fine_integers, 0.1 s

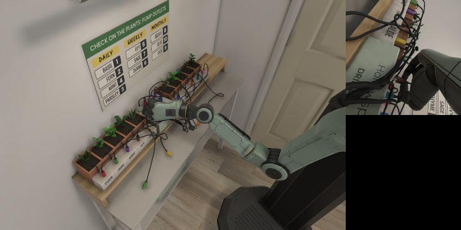R 409 -618 194, 8 -97 -21, 98 4 19, 0, tips 20 42 128, 25 67 131, 8 54 76, -13 52 67. Base. Camera 733 49 884, -39 -58 -72, -83 56 0
40937,-61842,19407,14031,12529,-9127,0,1993,4197,12796,2482,6713,13131,811,5411,7605,-1332,5160,6702,0,0,0

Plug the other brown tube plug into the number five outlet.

40884,-61578,20294,14022,12519,-9135,0,2448,6043,11858,2844,4874,12027,812,5372,7628,-1333,5163,6695,3,4,2
